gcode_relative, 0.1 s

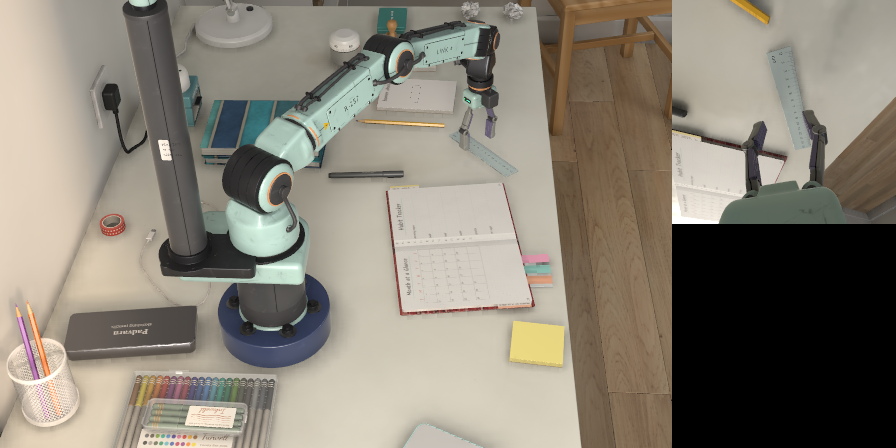R 446 -310 45, 0 0 -100, 65 -76 0, 48. Camera -1099 -250 1161, 75 10 -65, 9 -99 -5

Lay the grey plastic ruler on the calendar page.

G91 G1 X-0.1 Y-5.7 Z-4.5 A0.0 B0.0 C-0.3 S48.0
